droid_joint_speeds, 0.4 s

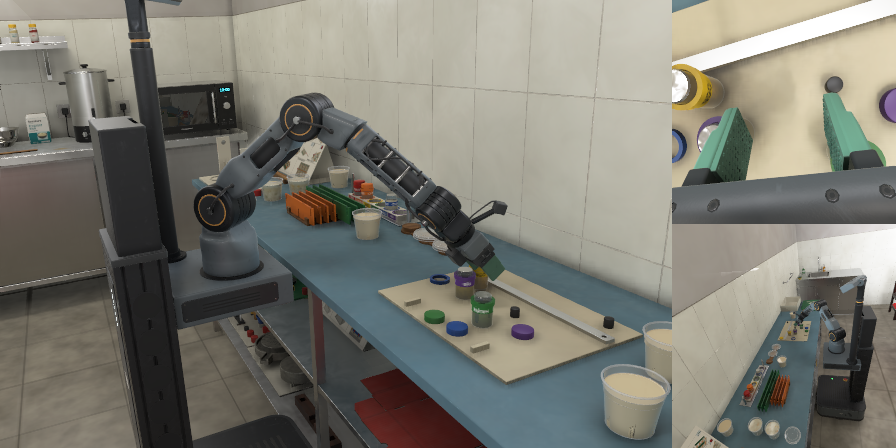R joints 50 42 87 55 32 94, 513 -412 912, 63 -8 -77, -12 -99 0, 60. Torso joints 466. Base. Camera -296 -1330 1390, 42 86 -30, 89 -45 -4

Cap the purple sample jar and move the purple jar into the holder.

[0.31, 0.65, -1.05, -0.19, 0.57, -0.06, 0.36, 0.000, 0.000, 0.000, 0.000]
